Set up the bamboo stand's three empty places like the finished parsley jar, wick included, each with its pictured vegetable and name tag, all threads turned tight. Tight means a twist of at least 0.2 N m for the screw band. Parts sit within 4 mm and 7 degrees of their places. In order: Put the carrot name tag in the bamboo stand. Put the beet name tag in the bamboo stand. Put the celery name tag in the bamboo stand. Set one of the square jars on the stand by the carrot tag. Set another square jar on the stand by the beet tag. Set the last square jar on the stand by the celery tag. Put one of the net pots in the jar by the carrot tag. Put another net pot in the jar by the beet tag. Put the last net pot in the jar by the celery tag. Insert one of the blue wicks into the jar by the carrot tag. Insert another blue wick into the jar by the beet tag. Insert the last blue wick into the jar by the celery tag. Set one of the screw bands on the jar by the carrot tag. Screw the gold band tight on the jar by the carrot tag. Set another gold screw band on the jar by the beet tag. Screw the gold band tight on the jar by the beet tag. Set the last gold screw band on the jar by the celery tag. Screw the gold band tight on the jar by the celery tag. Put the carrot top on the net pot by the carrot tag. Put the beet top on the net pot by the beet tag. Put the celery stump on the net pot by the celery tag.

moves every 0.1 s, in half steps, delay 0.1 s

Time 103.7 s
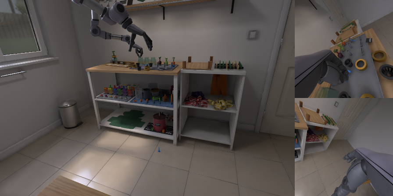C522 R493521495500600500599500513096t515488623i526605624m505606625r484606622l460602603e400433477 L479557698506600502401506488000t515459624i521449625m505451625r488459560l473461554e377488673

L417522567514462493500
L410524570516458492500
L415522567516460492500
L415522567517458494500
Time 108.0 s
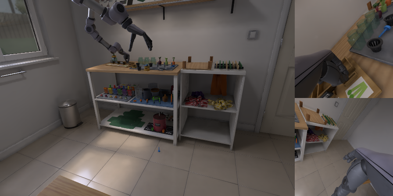C522 R493521495500600500599500513096t515488623i526605624m505606625r484606622l460602603e400433477 L439576733503600505428506431000t515459624i521449625m505451625r488459560l473461554e360480691

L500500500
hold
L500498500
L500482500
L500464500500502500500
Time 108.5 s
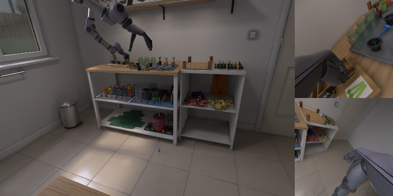C522 R493521495500600500599500513096t515488623i526605624m505606625r484606622l460602603e400433477 L438575733503600506428506431000t515459624i521449625m505451625r488459560l473461554e360480690

L498456501501514502500
L500458500501530502500r500500501
L500466500498548501500t500502500i500498500m500495500r500500502l500500501
L501470502496560502500t500510500i501490501m500488500r500501504l500501503
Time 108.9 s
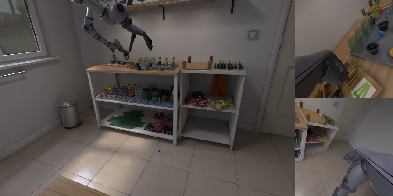C522 R493521495500600500599500513096t515488623i526605624m505606625r484606622l460602603e400433477 L438567733503600505419505442000t515459624i521449625m505450625r488459561l473461555e354476693

L500470504499564503500t500515500i502484500m500484500r500501505l500501504
L501470502499568503500t500513500i501484500m500485500l500501504
L499472498499568503500i501491499
L501470497497568504500m500496501
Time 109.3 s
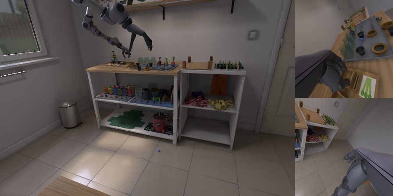C522 R493521495500600500599500513096t515488623i526605624m505606625r484606622l460602603e400433477 L438561734503600503401504484026t515474624i522432626m505433625r489460566l473463559e350469705

L499470498498570505500i500499500
L500468500498574505500
L500468500498576505500
L502470499499564503500
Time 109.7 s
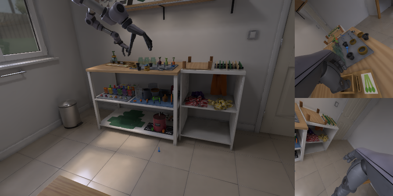C522 R493521495500600500599500513096t515488623i526605624m505606625r484606622l460602603e400433477 L438554733501600502409500541030t515475624i523430625m505430626r489460566l473463560e356454728

L500480500498544501500
L497490499498524501500
L501496502498510501500
L500500500
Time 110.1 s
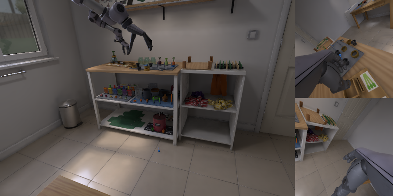C522 R493521495500600500599500513096t515488623i526605624m505606625r484606622l460602603e400433477 L438551733501600501419500559030t515475624i523430625m505430626r489460566l473463560e360451733

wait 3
Lt500501500i500499500
Lt500507502i501492502m500507495
Lt500519502i502480502m500521480
Lt500526501i502473500m500523465
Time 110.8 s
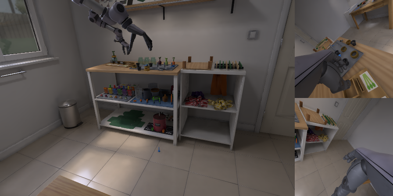C522 R493521495500600500599500513096t515488623i526605624m505606625r484606622l460602603e400433477 L438551733501600501419501559035t515480625i523425627m505436622r489460566l473463560e360451733

Lt500527498i502475498m500515460
Lt500519496m500506474
Lt500510497m500500487
Lt500504499m500500494
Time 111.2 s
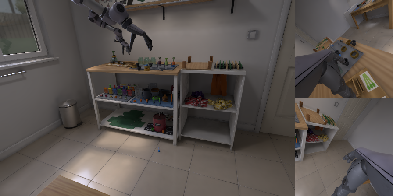C522 R493521495500600500599500513096t515488623i526605624m505606625r484606622l460602603e400433477 L438551733501600501419501559067t515508624i526397625m505456580r489460566l473463560e360451733

Lm500500497
hold
B503498498
B510493490
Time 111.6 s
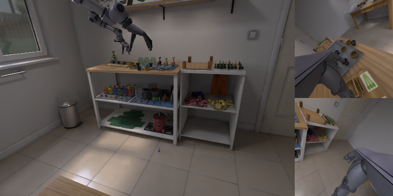C522 R493521495500600500599500513096t515488623i526605624m505606625r484606622l460602603e400433477 L438551733501600501419501559071t515512623i526397625m505456574r489460566l473463560e360451733

B521485480
B531477469
B541469460
B546465454
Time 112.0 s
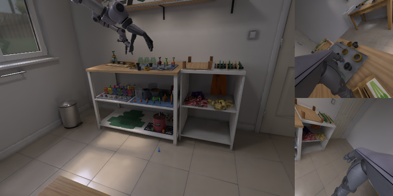C522 R495522486500600500600500507096t515488623i526605624m505606625r484606622l460602603e401433473 L452551726501600501423501563071t515512623i526397625m505456574r489460566l473463560e375451730

B551461449
B552461448
B551461449
B547464452
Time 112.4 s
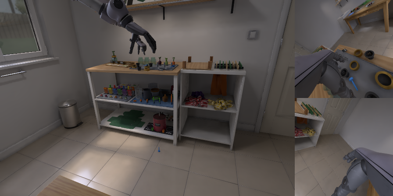C522 R498521458500600500600500493096t515488623i526605624m505606625r484606622l460602603e403433459 L490551702501600500432501574071t515512623i526397625m505456574r489460566l473463560e413451717

B541468458
B534474466
B524482476
B513491486
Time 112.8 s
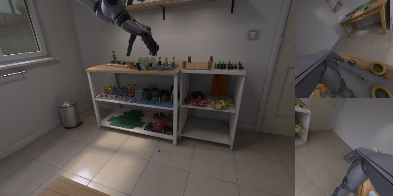C522 R497521434500600500598500481096t515488623i526605624m505606625r484606622l460602603e403433447 L520551677501600500442501581071t515512623i526397625m505456574r489460566l473463560e445451702

hold
hold
hold
hold
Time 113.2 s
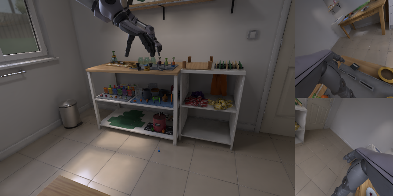C522 R496522430500600500598500479096t515488623i526605624m505606625r484606622l460602603e402433445 L525551673501600500444500583071t515512623i526397625m505456574r489460566l473463560e451451699

hold
hold
L502502499
L505506497501498493500
L515514495503496483500
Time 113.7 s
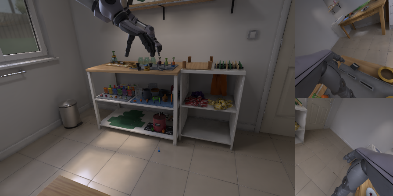C522 R496521430500600500598500479096t515488623i526605624m505606625r484606622l460602603e402433445 L525551673502600500444501583071t515512623i526397625m505456574r489460566l473463560e451451699

L523526493504494473500
L532534488508490462500
L537540484513488455500
L537542481519484453500
